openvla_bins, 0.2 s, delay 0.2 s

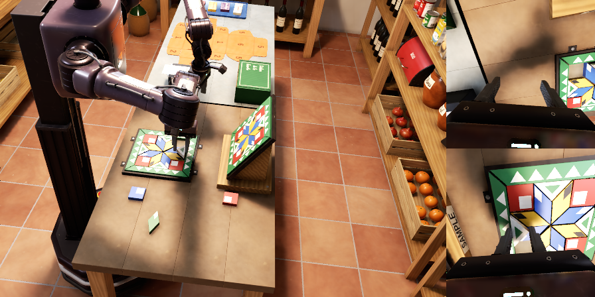R -154 -2 1507, -8 74 67, -99 -12 1, 33. L -94 -207 1630, -8 73 68, -34 62 -71, 80. Base. Camera 1073, 7 -74 -67

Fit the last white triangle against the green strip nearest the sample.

128 128 128 128 128 128 62 128 128 127 128 128 128 186 128 128 128
